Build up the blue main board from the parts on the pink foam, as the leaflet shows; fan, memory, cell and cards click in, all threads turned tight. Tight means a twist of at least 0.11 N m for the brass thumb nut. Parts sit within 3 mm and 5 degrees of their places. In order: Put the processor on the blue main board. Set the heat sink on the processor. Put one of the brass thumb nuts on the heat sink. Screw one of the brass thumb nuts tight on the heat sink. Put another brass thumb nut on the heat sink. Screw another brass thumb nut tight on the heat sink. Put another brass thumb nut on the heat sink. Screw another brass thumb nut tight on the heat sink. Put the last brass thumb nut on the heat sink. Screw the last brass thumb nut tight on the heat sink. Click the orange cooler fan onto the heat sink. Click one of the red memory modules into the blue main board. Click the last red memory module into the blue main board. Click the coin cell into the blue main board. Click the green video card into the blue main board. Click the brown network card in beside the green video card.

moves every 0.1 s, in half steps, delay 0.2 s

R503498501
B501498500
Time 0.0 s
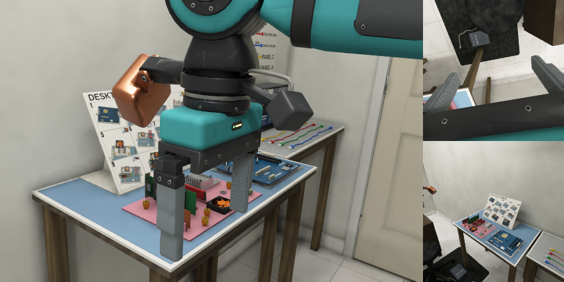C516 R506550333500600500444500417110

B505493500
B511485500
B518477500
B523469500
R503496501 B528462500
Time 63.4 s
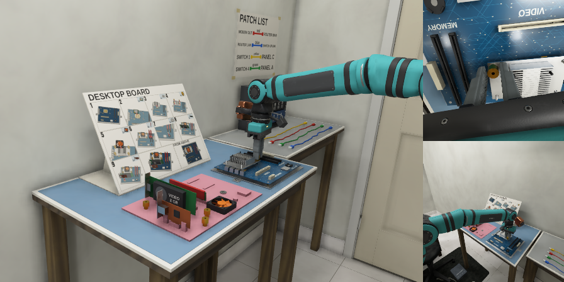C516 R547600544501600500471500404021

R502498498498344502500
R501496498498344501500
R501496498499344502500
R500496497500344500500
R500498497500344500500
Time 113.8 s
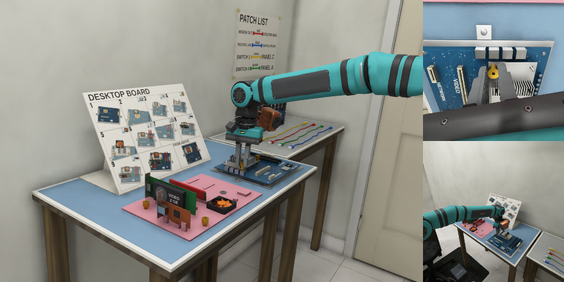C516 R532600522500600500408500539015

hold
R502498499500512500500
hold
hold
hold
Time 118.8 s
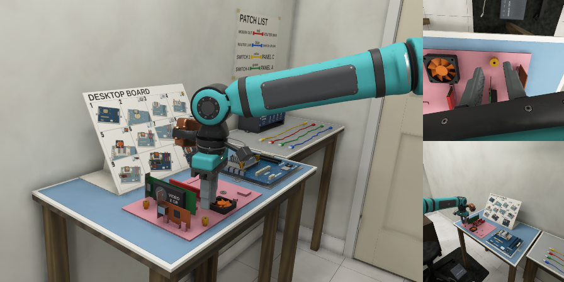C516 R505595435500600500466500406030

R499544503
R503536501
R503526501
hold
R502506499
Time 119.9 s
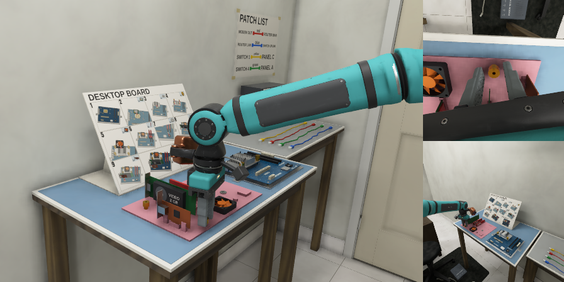C516 R505605436500600500466500406030

hold
hold
R503488501
R503476503
R504456511501492502500
R507436525501480502500
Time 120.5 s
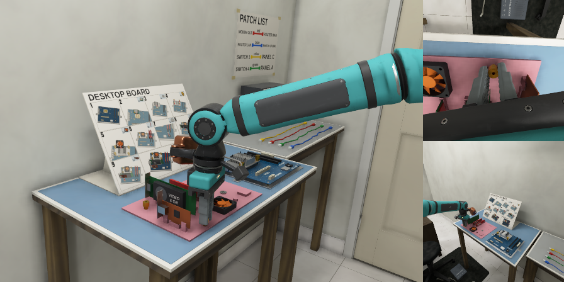C516 R505605436500600500466500406015

R509432550500462500500
R513440578500440500500
R517458601500424500500
R521474616500412500500
R522484623500408500500
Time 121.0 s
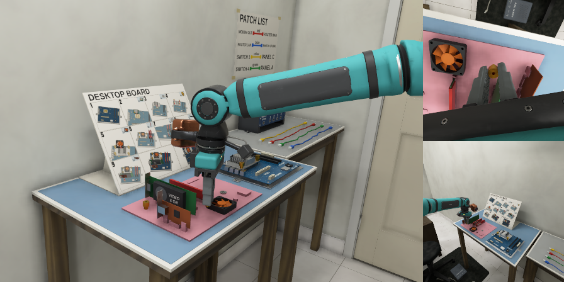C516 R506594443500600500486500401015

R522490627500404500500
R522494627500404500500
R521496626500404500500
R521496626500404500500
R521496625502404501500
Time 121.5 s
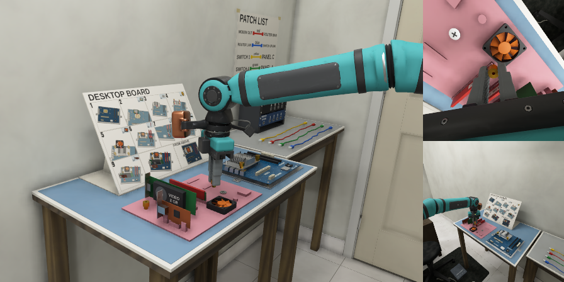C516 R509592466500600500545500411015

R521496626502404501500
R521496625500404500500
R522494626500404500500
R522496625502404499500
R522496625502404499500
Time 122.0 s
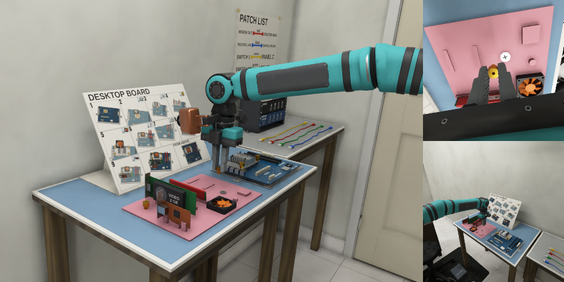C516 R513592492500600500592500460015

R520494624502404499500
R520496624500404500500
R519496623500404500500
R519502614500412500500
R517508599502424498500
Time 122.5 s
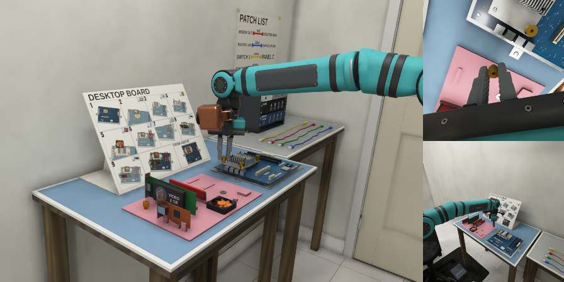C516 R517591516499600500598501521015

R514514576503442499500
R510518552503460499500
R507518529500476500500
hold
R502504504500494500500
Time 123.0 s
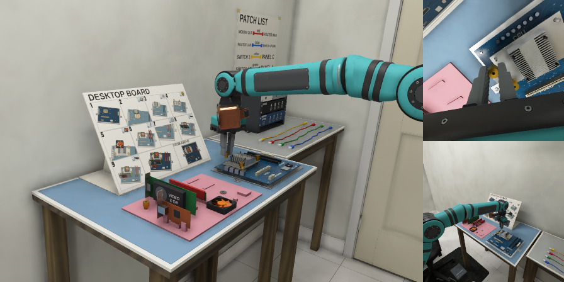C516 R519594530500600500583500555015

hold
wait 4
R500496497
R498496496
hold
hold
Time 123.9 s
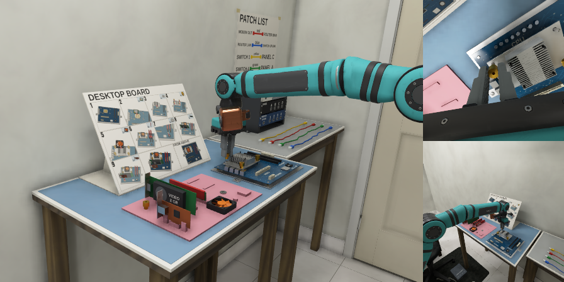C516 R519595531500600500581500558015

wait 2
R502498497
R502500497
R504502498
R504504498
R504506498
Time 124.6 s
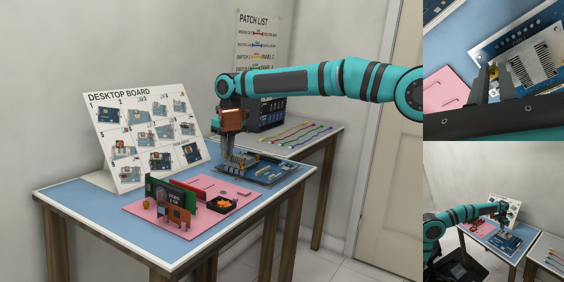C516 R519595531500600500581500558015

R502508497
R502510497
R501510498
R501508498
R501506498
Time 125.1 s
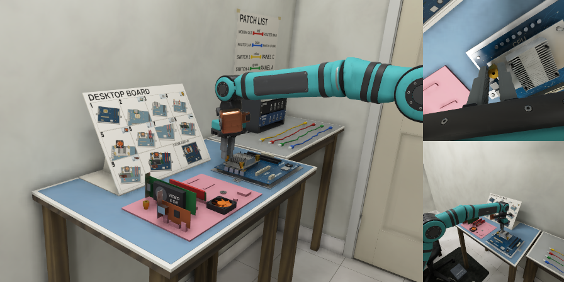C516 R519597531500600500581500558015

R501504498
hold
hold
hold
R501498498500546500500
R502498497500590500500
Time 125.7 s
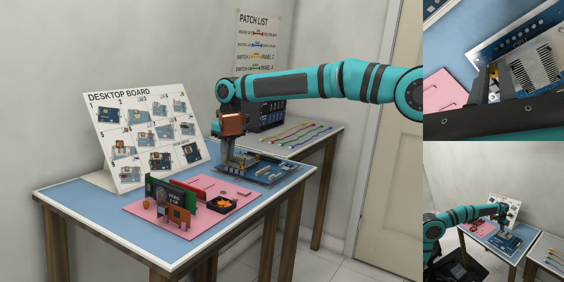C516 R519599531500600500581500558015

R502498497500630500500
R502498496500646500500
R501498496500654500500
R502498496500656500500
R502498496500656500500
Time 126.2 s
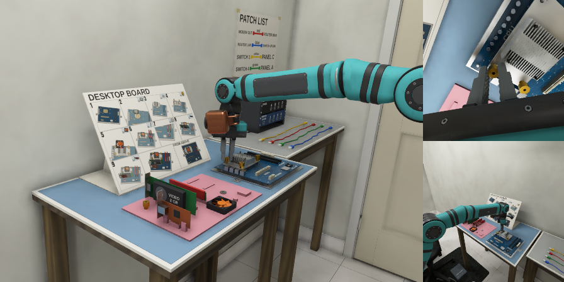C516 R519599531500600500600500509015

R501498497500656500500
R501498497500656500500
R502498496500656500500
R501498496500656500500
R502498496500656500500
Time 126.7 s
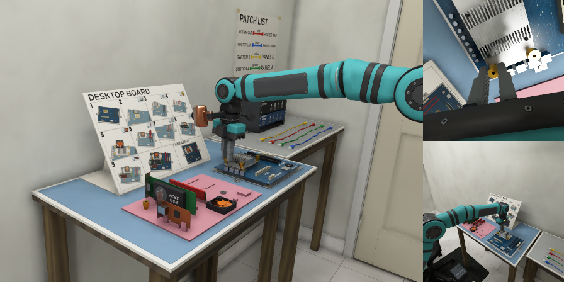C516 R519599531500600500552500415015

R501498496500656500500
R500498496500656500500
R501498496500656500500
R501498497500656500500
R501498497500656500500
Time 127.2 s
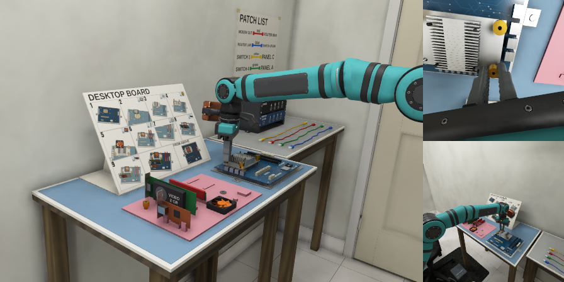C516 R519599531500600500464500407015

R500498497500656500500
R499498497500656500500
R501498498500656500500
R500498498500656500500
R500498498498656500500
